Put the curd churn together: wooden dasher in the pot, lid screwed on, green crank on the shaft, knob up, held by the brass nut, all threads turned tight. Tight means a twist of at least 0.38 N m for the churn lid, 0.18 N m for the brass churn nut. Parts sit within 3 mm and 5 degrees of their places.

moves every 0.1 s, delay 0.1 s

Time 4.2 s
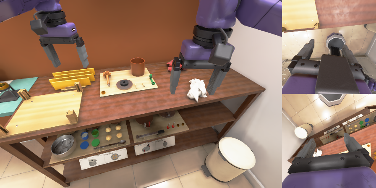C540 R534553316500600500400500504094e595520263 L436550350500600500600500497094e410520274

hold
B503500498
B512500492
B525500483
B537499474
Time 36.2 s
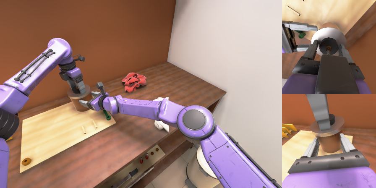C540 R425609371416526549550500586069e538570300 L414601377500600500415500552072e399565297

R502499498 L500497500
R505499497 L500492500
R513499496500500500497 L500484500
R526495498 L502471499500498500500
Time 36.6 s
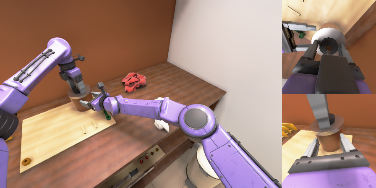C540 R426609371416526548550500586069e538569300 L414600377500600500415500553072e399565297

R539490503500500500493 L507459496500496500494
R550483513 L517454490500489500500
R555478522500499500494 L528457483500482500491
R558475529 L537473478500474500500e496482492
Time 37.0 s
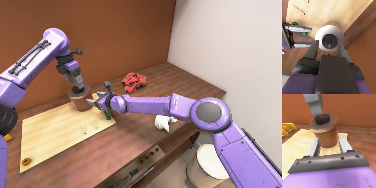C540 R435607371417526549551500586060e547563302 L416590376500600500413500549066e401559297

R560473533500500500497 L541493474499469500494
R562473535e550531501 L542516473499466500500
R562473536 L542533473499466499495
R560474534 L541543474499466499500
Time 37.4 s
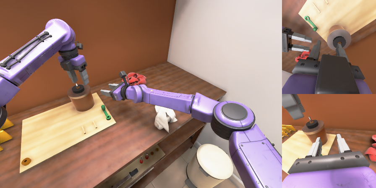C540 R453599380417526549550500586051e565571304 L427584369500600501402500522052e399554294

R556475532 L540548474499466499500
R547479527 L540549475499466499500
R535484520 L540549475499466500500e495510499
R521490512 L540548475500467499500
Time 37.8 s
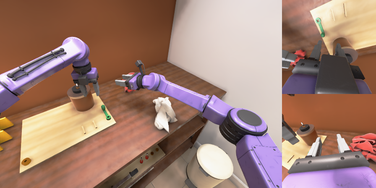C540 R471591391417526549550500586051e574577303 L440597361500600500401500486047e395556292

L538546476500469499500
L531538480500474499500
L523528485500481500500
L514516491500489500500
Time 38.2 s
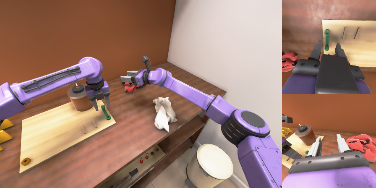C540 R476589394416526549550500586051e576577302 L451612354500600500411500454047e394558292

L507508495
hold
hold
hold
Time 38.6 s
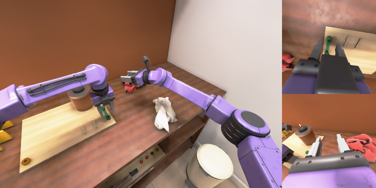C540 R476589394416526549550500586051e576577302 L455616352500600500416500445047e395559293

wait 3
R500499499 L500500501
hold
hold
L500501500
hold
hold
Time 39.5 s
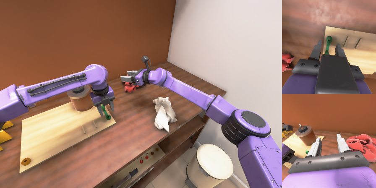C540 R476588393416526549550500586051e576577302 L455616352500600500416500445047e395559293

hold
L500504500500499500500
L500509499
L500518499
L500525498e498513502
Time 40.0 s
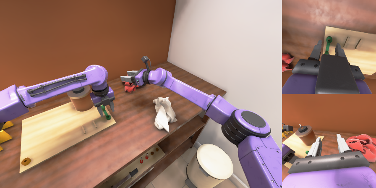C540 R476588393416526549550500586051e576577302 L455617352500600500417500445047e395559293

L500528499500499500500
L500526499
L500519499
L500513499
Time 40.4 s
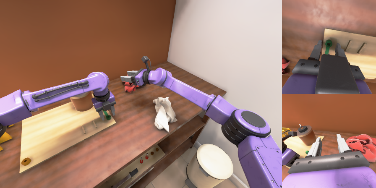C540 R476588393417526549550500586051e576577302 L455625351500600500417500444047e395563293

hold
hold
hold
L500500500500500500460
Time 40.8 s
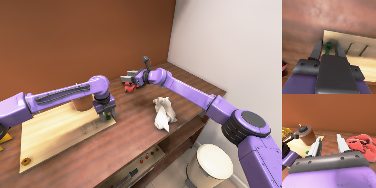C540 R476588393417526549550500586051e576577302 L455628351500600500417500444047e394564294

L500500500500500500460
L500500500500500500473
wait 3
L500493500
L499485500499498500500
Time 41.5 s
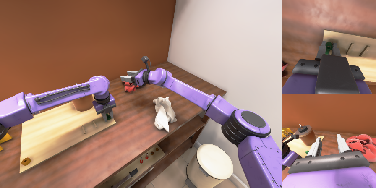C540 R476588393416526549550500586051e576577302 L455628351500600500417500444024e394564294

L496472503500489500500
L491461505500478500500
L484454509500461500500e499477493
L478450512500448500500
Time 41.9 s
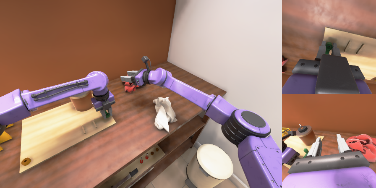C540 R476588393416526549550500586051e576577302 L454622352500600500422500437024e394560293

L474449515500438500500
L472449517500433500500
L472449517500431500500e508468491
L471449517500431500500e510470492
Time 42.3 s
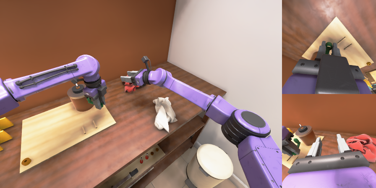C540 R476589393416526549550500586051e576577302 L447607356500600500471500404024e395552290

L471450517500431500500e512471493
L470452517500431500500e516470494
L467458519500431500500e517475497
L464467521500431500500e519480501
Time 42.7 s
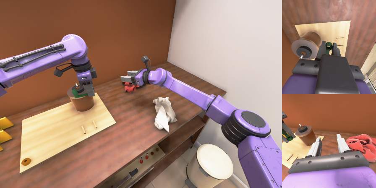C540 R476589393417526549550500586051e576577302 L438591361500600500543500410024e398542287

L458479525500432500500e518489505
L454489527500432500500e518496510
L451495528500434500500e519503514
L453498527500437501500e520508517
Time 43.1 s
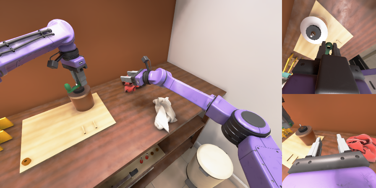C540 R476589393417526549550500586051e576577302 L426583369501600500593499462024e404538288

L461499523500448501500
L471500517500461501500
L483500510501476501500
hold
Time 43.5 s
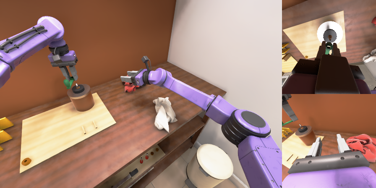C540 R476589393417526549550500586051e576577302 L413582376500600500598500522024e410540293

hold
L499499500500499500500
L500500500
hold
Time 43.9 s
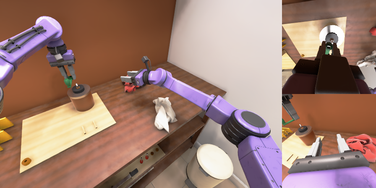C540 R476589393417526549550500586051e576577302 L411582377500600501595500532024e411541294

hold
L504503500
L507507500
L510512500500499500500
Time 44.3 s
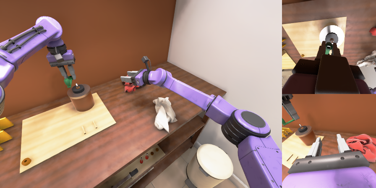C540 R476589393417526549550500586051e576577302 L411583377500600500595500532024e411541294

L511516500
L509518500
L506518499
L503517499
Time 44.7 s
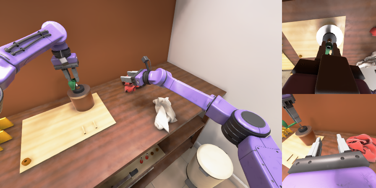C540 R476589393416526549550500586051e576577302 L414587378500600500595500533024e410541294

L501516499
L500513500
L500510500
L500506500
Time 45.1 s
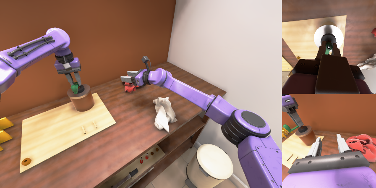C540 R476589393416526549550500586051e576577302 L414592377500600500594500533024e409542294

hold
hold
hold
L500502500
L500504500500498500500
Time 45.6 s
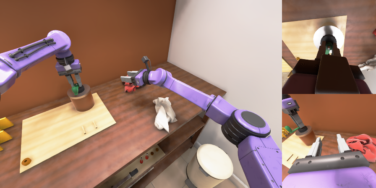C540 R476589393416526549550500586051e576577302 L414594378500600500595500533024e408542294

L500505500500486500500
L500505500500473500500
L501503500500462500500e504498500
L500502500500457500500
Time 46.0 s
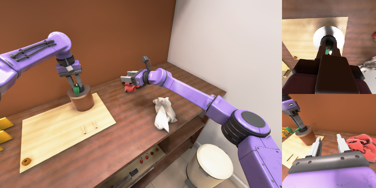C540 R476589393417526549550500586051e576577302 L414595378500600500591500542024e408542294

L500501500500460500500
L500501501500466499500
L500501501500476500500
L500501501500484500520
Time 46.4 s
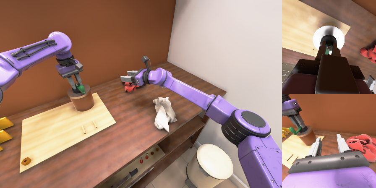C540 R476588393416526549550500586051e576577302 L414595378500600500565500576024e410540294

L500501501500491500500
L500501500
hold
hold
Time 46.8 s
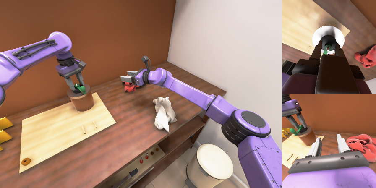C540 R476588393417526549550500586051e576577302 L414595378500600500553500585044e411540294

hold
hold
L500493500
L500485500
L499472498
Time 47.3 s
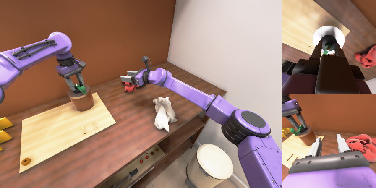C540 R476588393416526549550500586051e576577302 L414595377500600500553500585044e411540293

L498464493
L494466481500499500500
L488476468500497500500e474477470
L482494454500496500500
